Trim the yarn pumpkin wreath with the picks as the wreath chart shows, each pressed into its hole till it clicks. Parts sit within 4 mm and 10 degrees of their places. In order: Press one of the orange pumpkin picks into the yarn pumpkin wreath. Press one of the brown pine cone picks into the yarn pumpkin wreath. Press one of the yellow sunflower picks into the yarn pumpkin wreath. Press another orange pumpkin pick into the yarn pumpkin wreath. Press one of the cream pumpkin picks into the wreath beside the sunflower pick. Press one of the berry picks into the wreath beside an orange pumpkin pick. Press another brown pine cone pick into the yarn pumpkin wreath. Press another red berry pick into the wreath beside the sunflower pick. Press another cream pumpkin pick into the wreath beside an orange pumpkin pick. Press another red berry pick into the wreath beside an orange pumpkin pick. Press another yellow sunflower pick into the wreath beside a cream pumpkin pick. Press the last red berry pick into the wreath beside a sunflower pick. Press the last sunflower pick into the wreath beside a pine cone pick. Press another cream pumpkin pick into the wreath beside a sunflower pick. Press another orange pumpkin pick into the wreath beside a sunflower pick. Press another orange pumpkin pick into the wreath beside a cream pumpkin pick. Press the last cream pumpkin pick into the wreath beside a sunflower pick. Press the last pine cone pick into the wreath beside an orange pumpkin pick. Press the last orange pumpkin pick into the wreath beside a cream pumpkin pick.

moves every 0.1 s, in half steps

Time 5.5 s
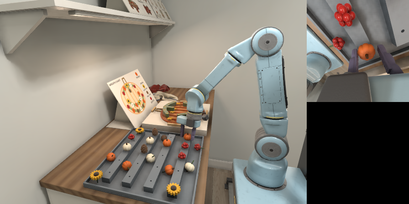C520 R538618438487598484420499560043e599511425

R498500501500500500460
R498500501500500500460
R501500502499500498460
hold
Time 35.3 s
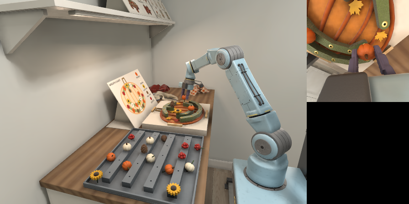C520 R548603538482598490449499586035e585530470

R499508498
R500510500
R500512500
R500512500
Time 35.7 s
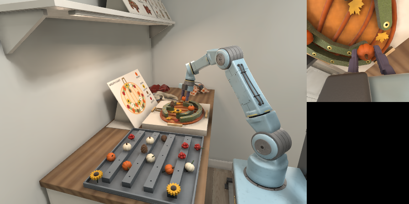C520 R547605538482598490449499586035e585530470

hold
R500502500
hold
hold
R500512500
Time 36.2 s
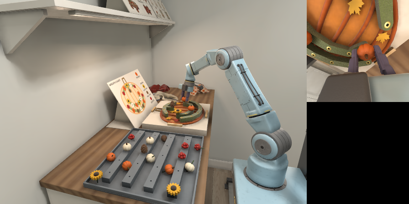C520 R547606538482598490449499586035e585530470

R500522500
R500524500
R500522500
R500522500
R500522500497500499500
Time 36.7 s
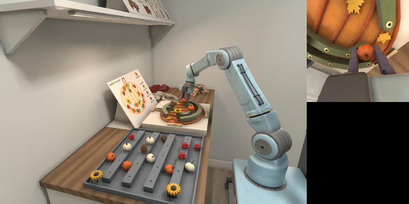C520 R548608538481598491449498586035e585531471

hold
hold
R500508500
R500496500
R500494500
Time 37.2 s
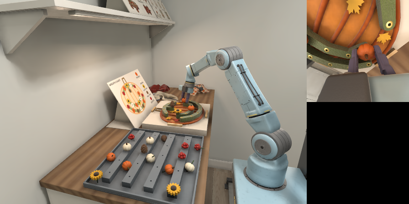C520 R548608538481598490449499586035e585531471

hold
R499496498
hold
R500496500498500501510
R500498500498500501509
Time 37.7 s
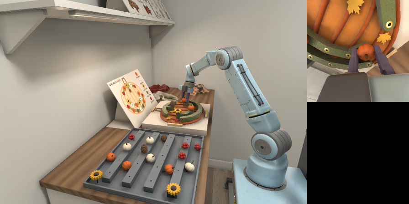C520 R547607538481598490449499586036e585531471

hold
hold
R500496500
R501476497
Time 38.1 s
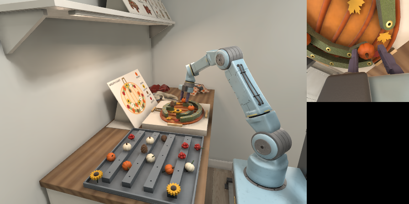C520 R547607538481598489449500586044e585531471

R497456490500498500500
R483454461500492500500
R465462433500484500500
R454470409500482500500
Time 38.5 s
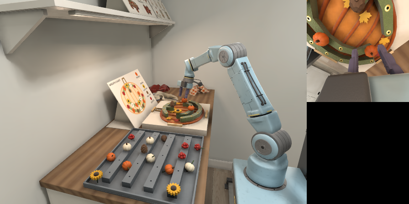C520 R544598529482598488444499583044e586526464

R448478398500482500500
R442484390500482500500
R442490390500484500500
R443494392500484500500
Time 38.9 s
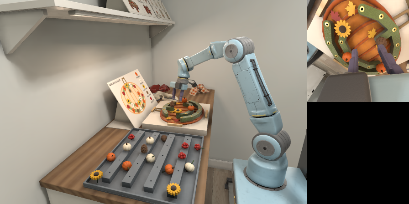C520 R532594506484598487433499575044e587520450

R443496392500484500500
R442498390499484498500
R441500388497484499500
R442504390498484501500
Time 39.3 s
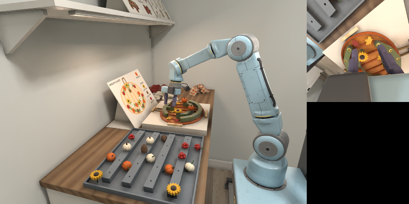C520 R521593485486598485426500567044e586517441

R442506390500484500500e484496463
R442508390500484500500
R443514392500484500500
R445518396500484500500
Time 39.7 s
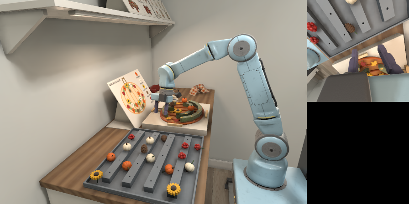C520 R508595460488598483418500557044e582517434

R446522397498484501500
R454526415498484501500
R462530432501486502500
R473534449501488502500
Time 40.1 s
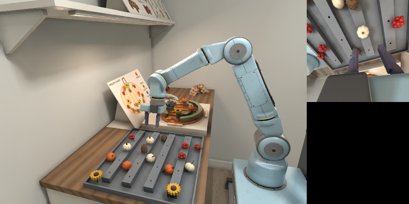C520 R497601438490598481411499546044e575519431

R483536466500492500500
R491524486
R498508496
hold
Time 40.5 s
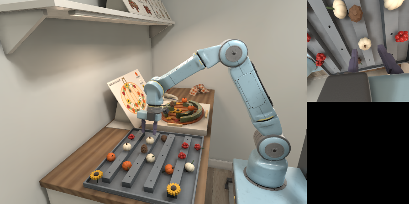C520 R494606433491598481409499543044e572521430

hold
R500522500
R500544500
R500550500
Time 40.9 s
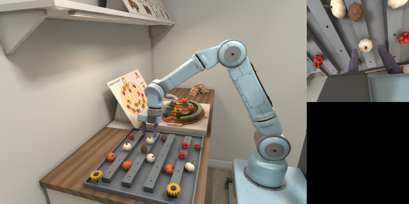C520 R495609433490598481410499543044e570522431

R500542500
R498528501
R498514501
R500504500
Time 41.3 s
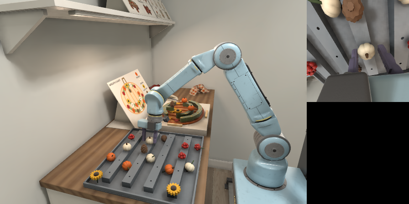C520 R494617433490598481410499543044e567523432

hold
hold
R500500500
hold
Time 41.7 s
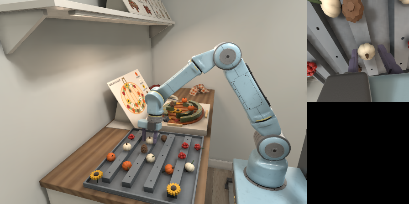C520 R494618433490598481410499543044e567523432

hold
hold
hold
hold
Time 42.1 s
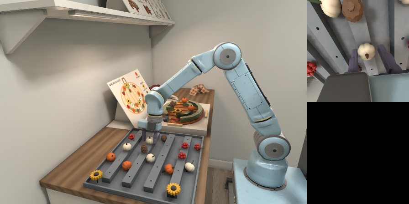C520 R494618433490598481410499543044e567523432

hold
hold
hold
R498500501500500500460
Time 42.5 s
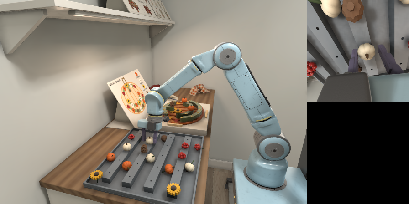C520 R494618433490598481410499543044e567523432

R498500501500500500460
R500500500500500500460
R500500500500500500464
hold
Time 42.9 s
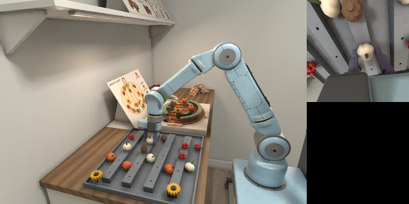C520 R494618433490598481410499543035e567524432

hold
hold
hold
hold
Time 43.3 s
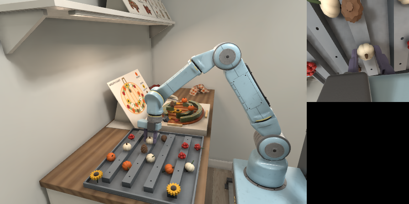C520 R494618433490598481410499543035e567524432

R500472500
R501444502
R511424514498504501500
R525418532500508500500
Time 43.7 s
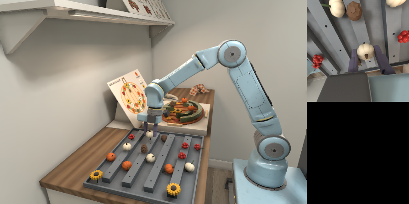C520 R495607435490598481410499544035e572521431

R547424555500514500500
R565436575500518500500
R575456586499518498500
R578468591499516498500
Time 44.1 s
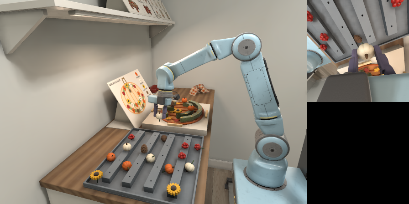C520 R508593450487598482416499554035e586515431

R579482593500516500500
R582490596500518500500
R582500596500518500500
R579506593500516500500
